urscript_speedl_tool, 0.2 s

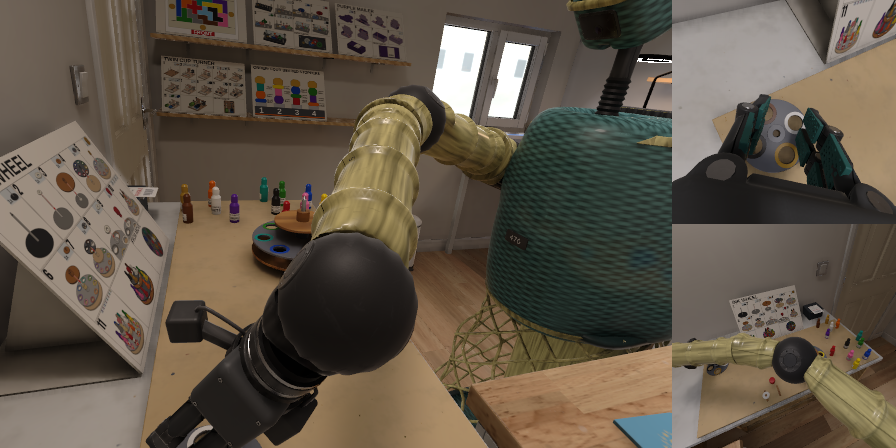R -99 323 259, -52 82 24, 42 0 91, 46. Camera 1282, 4 38 93, 100 -9 0

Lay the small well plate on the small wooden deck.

speedl(in_tool([-0.023, -0.006, 0.034, 0.00, 0.00, 0.00]), a=5)
rq_move(151)
